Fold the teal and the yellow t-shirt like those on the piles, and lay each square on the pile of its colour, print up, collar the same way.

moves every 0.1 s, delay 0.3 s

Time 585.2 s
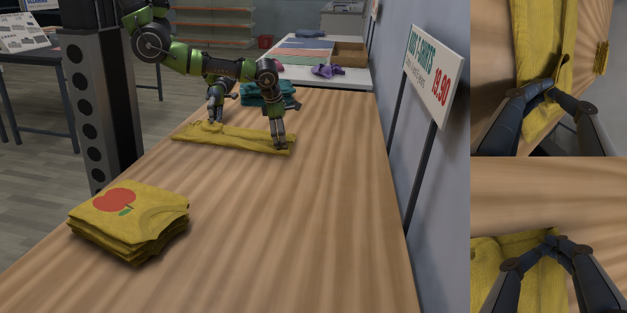C526 R538618508516590460468467411000t500495645i512502647m488502647e440538508 L479616554490563423473424441000t500504644i512499647m488495646e420542613

R500499502t500527481i500477486m500477486 L500499502502500499500t500474483i500523486m500523487
R500499503t500509492i500495494m500495494 L501499504505500499500t500490493i500506494m500508494
R501498504t500486499i500516499m500516499 L501498506506499498500t500511500i500487499m500490499
R500498504t500478501i500518500m500518500 L501497507507499498500t500518502i500483500m500484501
R500496504t500475503i500524501m500524501 L501496507507499498500t500521503i500479501m500483501
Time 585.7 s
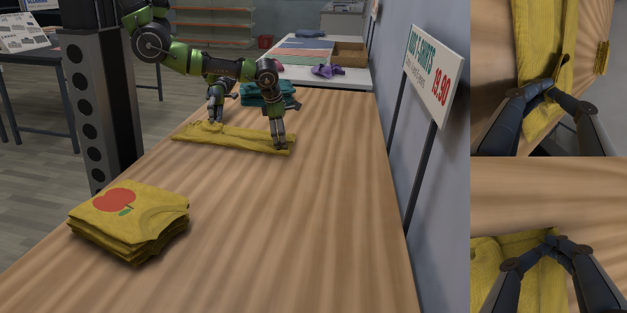C526 R538618508516590460468467411000t500495644i512503646m488502646e441538508 L479616554491565424472425440000t500504644i512498647m488495646e420542613

R500495505t500487502i500514501m500515501 L502495507507500498500t500513502i500487501m500490501
R501494505m500507501 L501495507507500498500t500504500i500495500m500496500
R501493504t500501500i500501500m500501500 L501494507507500498500
R501492504t500501500 L501494507507499498500t500499500
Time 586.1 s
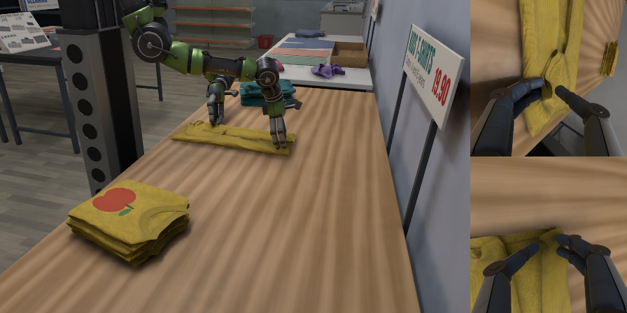C526 R539617509516590460468467411036t500472645i512525646m488525646e441538509 L480615557492571430472431434027t500523646i512479646m488479646e417541613

R501491504 L501493506507499497500t500499500m500501500
R500489504501500500500 L501490506508499497500
R500486505503499500500 L501487505508500496500
R500480505506497499500 L503480505510501494500
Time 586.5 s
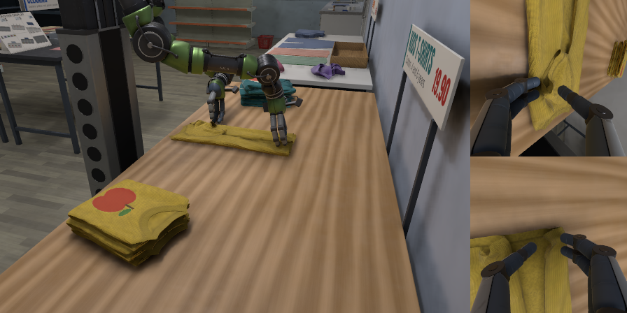C526 R539615511516590460469467411036t500473646i512526646m488526646e441538509 L481613559494576435471437428027t500523645i512478646m488479646e413540613

R500476504509495498500 L504475504513501492500
R499476501512493498500 L507470502514501490500
R498479497513492499500 L510469500513501489500
R496482493514490500500 L513471497511502490500
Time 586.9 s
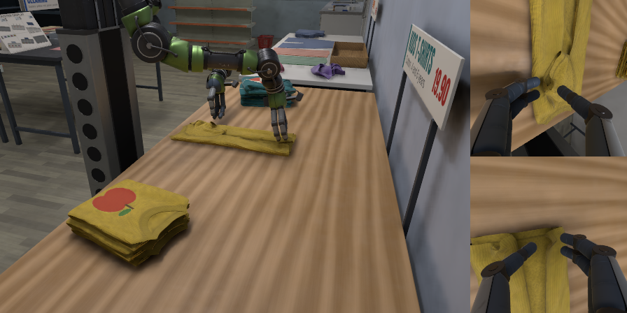C526 R540609513518592465471472409036t500473646i512526646m488526646e439538509 L482608561499583444467447422026t500522645i512478646m488479646e409539615

R495485490514488500500 L515473495509503491500
R494488488514487500500 L517476494508503491500
R494490488514487499500 L519478493508504492500
R494492488513487499500 L523479493507504492500
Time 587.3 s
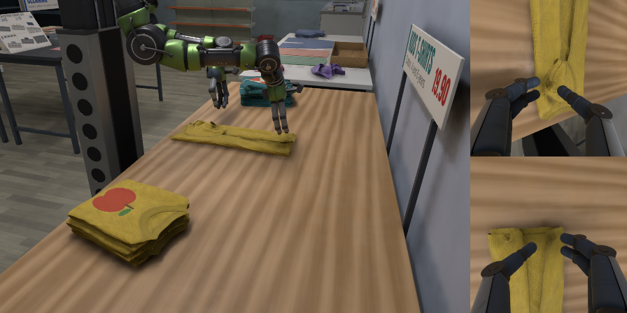C526 R539603512522596482480486403036t500473646i512526646m488526646e438539505 L486599561508590456460463416026t500522645i512478646m488479646e407538619

R494493489513487499500 L527480492506504493500
R494494490512487499500 L531481490506505494500
R494495492511487498500 L535483489505505495500
R495496493509489498500 L533487489504504496500
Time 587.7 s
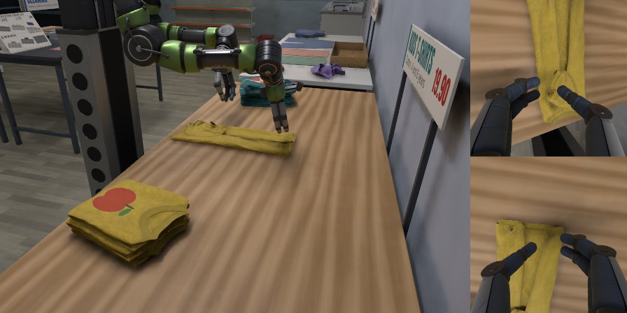C526 R537600508524597500495501400036t500473646i512526646m488526646e438539502 L494592559514592464454474415026t500522645i512478646m488479646e412539620

R496498495507491499500 L527491492503503497500
L516494495
hold
R498499500
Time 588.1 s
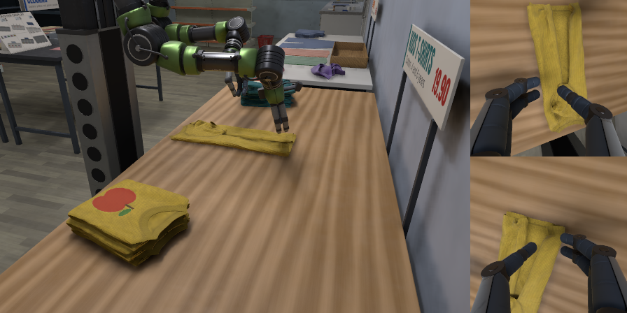C526 R536599506525596514508513401036t500473646i512526646m488526646e440538499 L505587556517593468448480417026t500522645i512478646m488479646e423542617

hold
L499500500
hold
R500501500t500498500i500502500m500502500 L503501498t500507500i500494500m500493500
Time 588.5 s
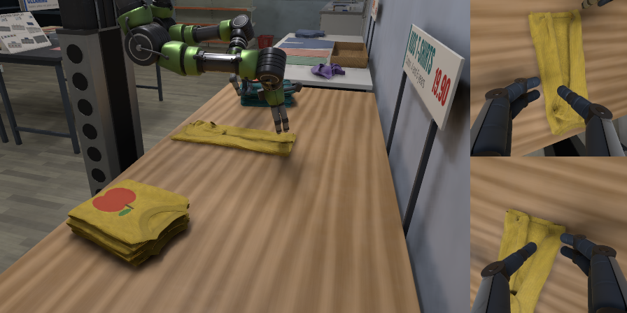C526 R536599506524596516511514402036t500473646i512526646m488526646e440538498 L506586555517593468448481417026t500522645i512478646m488479646e425543617

R500503500500499500500 L509503497500502500500
R500506500500498501500 L519506494501503500500m500494500
R500509499500497501500 L529510491502505500500
R501511498500497502500 L536514488502505500500
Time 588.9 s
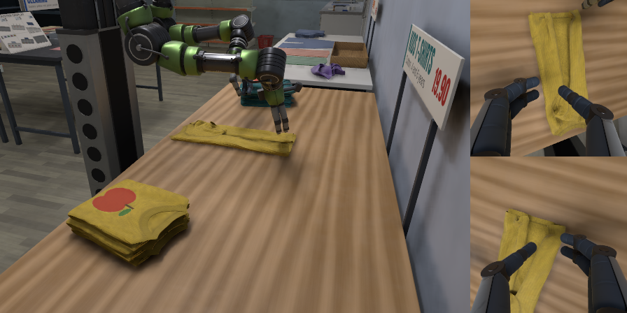C526 R536599506524596516511514402039t500471646i512527646m488527646e441538498 L507587555517593468447481417035t500527645i512475646m488475647e426543616

R501513498500497502500 L539516486502506500500
R501513498499497502500 L540518485502506500500
R501513498499497502500 L539519485503506501500
R500513498499497502500 L537521485503506501500
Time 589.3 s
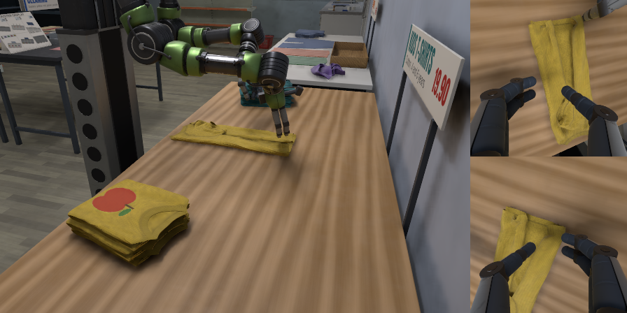C526 R536603505522596517514515402040t500471646i512528646m488528647e444537498 L518591551515594469443483420040t500529645i512473646m488472647e438544612

R500512499500497502500 L536522486503506502500
R501512498500498502500 L534525486503506502500
R501511498500498502500 L533526485504506502500
R501512498500498502500 L532528485504506503500
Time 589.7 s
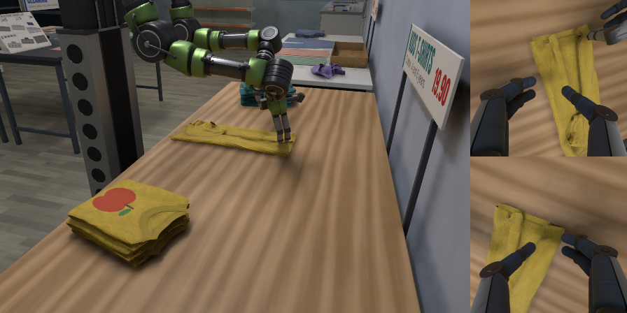C526 R537608505519597517517514402040t500471646i512528646m488528647e447535497 L531598546511595471437484424040t500529645i512473646m488472647e454543606

R501511499500497502500 L532529484504506503500
R500510499 L528527486504506503500
R500508499500498501500 L522522489503505502500
R499505499500499501500 L515515493502504502500
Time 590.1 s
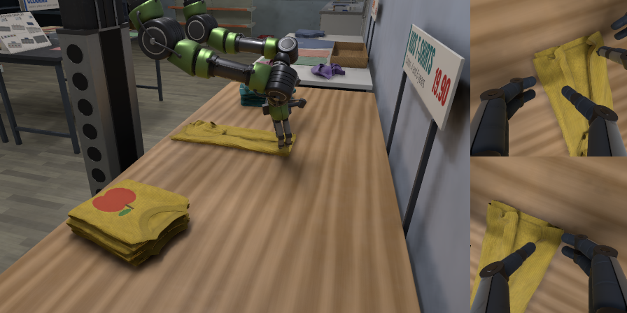C526 R537612504516597518519515403040t500471646i512528646m488528647e451533496 L542608541506596474433485427040t500529645i512472646m488472647e471538599

R499502500 L507508496
hold
hold
hold
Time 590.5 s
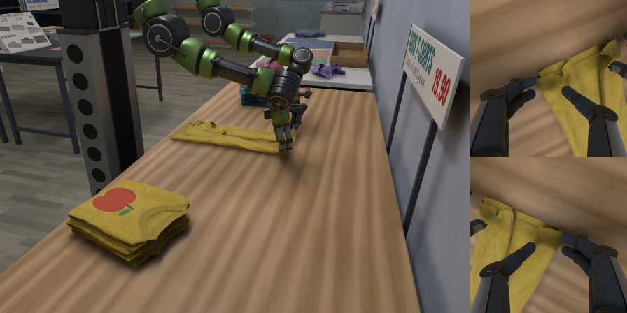C526 R537614503514597518520515403040t500471646i512528646m488528647e454531495 L548614538502597477430485431040t500529645i512472646m488472647e484531594

L499499501
hold
hold
L499499501
hold
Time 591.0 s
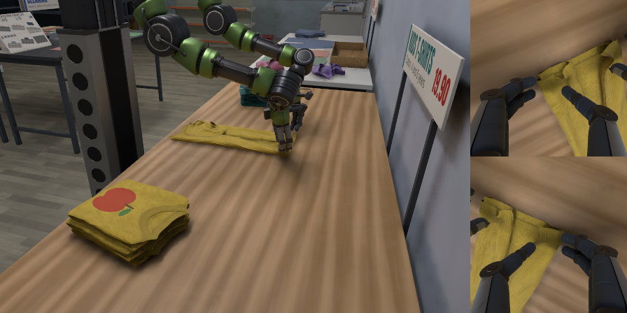C526 R537614504514597518520515403040t500471646i512528646m488528647e454531495 L549614538502597477429485431040t500529645i512472646m488472647e485530593

hold
R499501500t500502500i500499500m500499500 L499500501
R499503499t500509498i500494499m500494499 L499502501
R500506498t500503499i500498500m500498500 L499505501
R499509497t500509498i500493499m500493499 L499508501
R499510497t500497501i500501501m500501501 L499510500
R499510497 L499510500
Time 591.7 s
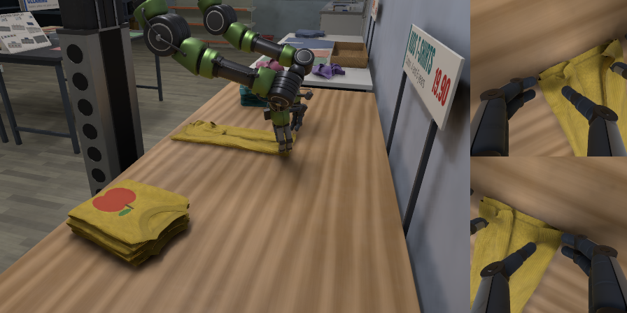C526 R538615503514597518520515403033t500476645i512525646m488525646e455531495 L548615539502597477429485431040t500529645i512472646m488472647e485530593

R500508498 L499508500
R500506498i500501500 L498506500
R499504499m500501500
L498502501
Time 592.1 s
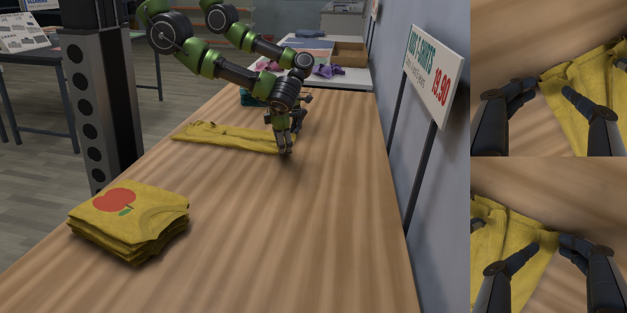C526 R538618502514597518520515403033t500475645i512525647m488525647e458529494 L549618538502597477429485431040t500529645i512472646m488472647e487529592

hold
hold
R498502501t500504500i500496500m500498501 L498502500t500496500i500504500m500503501
R498503501t500505500i500495500m500497501 L498503500t500495500i500505500m500504501
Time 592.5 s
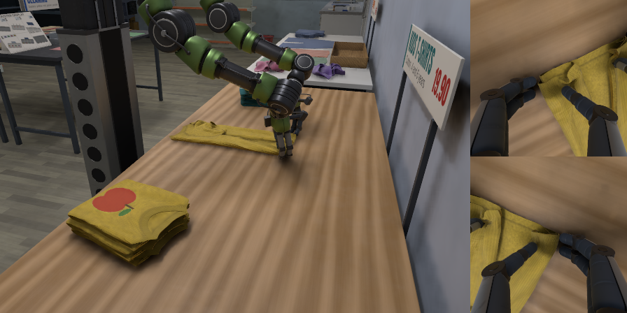C526 R538619502514597518520515403034t500474645i512525647m488523646e459528493 L549619539502597477429486431039t500529645i512472646m488473646e488528592

R498503503t500505500i500495500m500497501 L497503499
R498503504t500505500i500495500m500496501 L495503498t500495500i500505500m500504500
R497503506t500505500i500495500m500496501 L494503497t500495500i500505500m500504501
R497502506t500505500i500495500 L494503496t500495500i500505500
R496502506t500505500i500495500m500496501 L494502496t500495500i500505500m500503501
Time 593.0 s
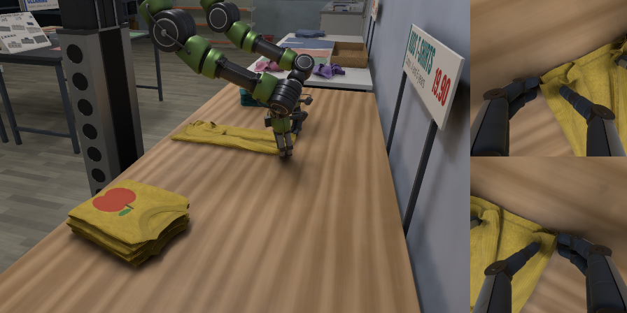C526 R538619502514597517520514403025t500478645i512521647m488521646e459528493 L549619539503597478429486431031t500525645i512477646m488475646e488528592

R496502506t500505500i500495500 L493502497t500495500i500505500m500503501
R497502506t500505500i500495500m500496501 L493502497t500495500i500505500m500503501
R497502506t500505500i500495500m500496501 L493502497t500495500i500505500m500503501
R497502506t500505500i500495500m500496501 L493502497t500495500i500505500m500504501
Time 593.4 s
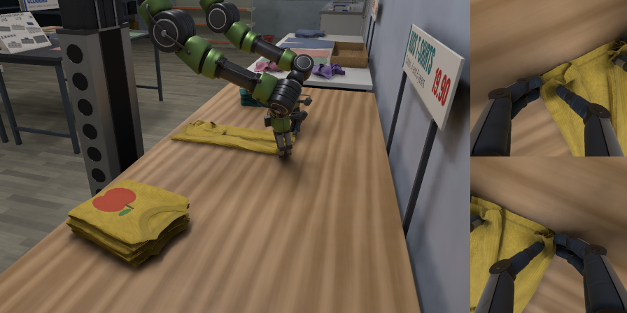C526 R538620503514597517520514403014t500484645i512515647m488516646e458529494 L548619537503597478429486431020t500518645i512483646m488479646e487529592

R497501506500500500500t500505500i500495500m500496501 L493502497t500495500i500505500
R497501506t500506500i500494500m500496501 L493502497t500495500i500505500m500504501
R497502506t500506499i500494499m500495500 L494502497t500495500i500505500m500504501
Rt500507499i500493499m500494500 Lt500495500i500505500m500504501
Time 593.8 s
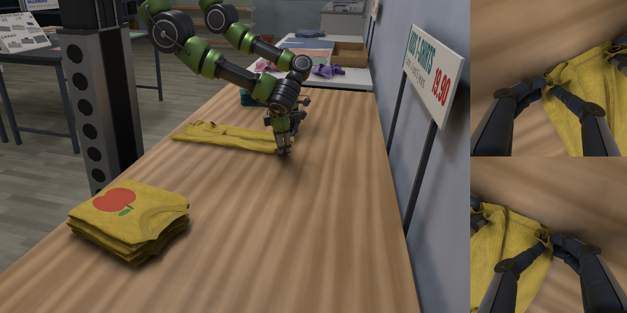C526 R538620504514597518520515403004t500489646i512510647m488511646e458529495 L546619536503597477429486431009t500512645i512488647m488484646e486529592

R497502503t500502499i500492499m500494500 L496501499500500500500t500495500i500506500m500504501
Rt500504498i500496498m500498499 Lt500494499i500507499m500504500
Rt500517492i500487494m500488495 Lt500498499i500508499m500505500
Rt500529483i500478487m500480489 L498502500i500504498m500506500
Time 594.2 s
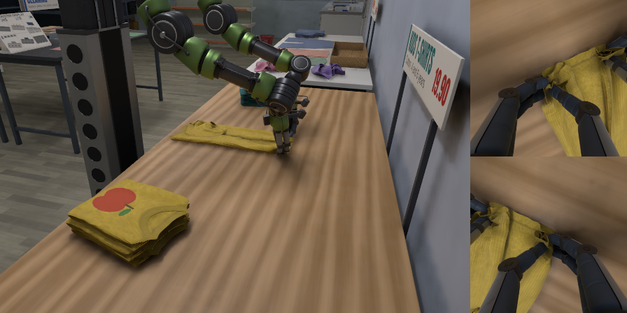C526 R537619506514597517520514403000t500491647i512508648m488509647e457529495 L545620535502597477429486431001t500508646i512492648m488488646e485530591

Rt500536475i500471482m500473484
Rm500473485 Lm500506500
Ri500471483 Lm500506500
Lm500507500
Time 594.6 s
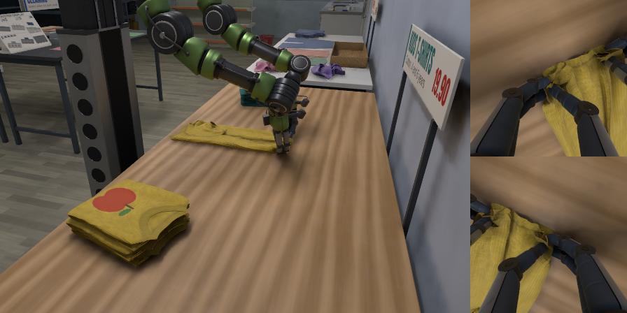C526 R537620506514597517520514403000t500492646i512506648m488508646e457530495 L545620535503597478429486431000t500509647i512493648m488492647e485530591

Lm500503499
Lt500482492i500514494m500512494
R498500500 L497501500t500471483i500523488m500521488
R496495501501499497500 L495496501497501498500t500465475i500528483m500527483
R493489502502498494500 L493490502494502496500t500466476m500527484
R489481503504496489500 L489481504490504493500
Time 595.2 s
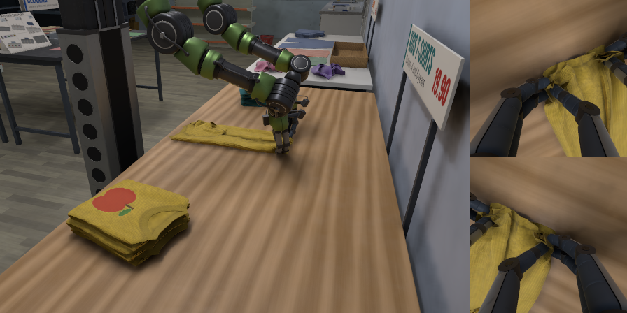C526 R537620506514597518520514403000t500493646i512506647m488507646e457530495 L545620535503597478429486431000t500509647i512494647m488494647e485530591

R484474504505494485500t500530481i500475486m500478488 L485474506488506490500t500471482i500522488m500523488
R481472505505492482500t500525486i500480489m500482491 L481472507486508488500t500476487i500518491m500519491
R479473506504491481500t500522489i500482491m500485493 L480474508486509487500t500475485i500519490m500520490
R479477506503490482500t500525486i500480489m500482491 L480477508487509487500t500472483i500522488m500522488
